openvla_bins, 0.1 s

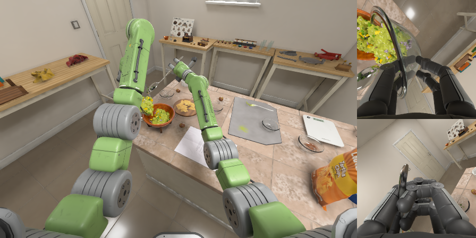R -32 -314 746, -48 -65 59, 61 23 76, 0, tips 20 26 116, 18 -12 78, -18 -14 81, -18 19 115. L -244 -160 632, -46 50 73, -88 -13 -46, 0, tips 19 4 145, 18 -10 147, -18 -11 147, -18 6 146. Base. Head 0 45. Camera 649, 0 -71 -71

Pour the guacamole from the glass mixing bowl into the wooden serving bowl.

124 126 128 129 124 136 0 128 128 128 128 128 128 128 128 128 128 128 128 128 129 128 128 128 128 0 128 128 128 128 128 128 128 128 128 128 128 128 128 128 128 128 128
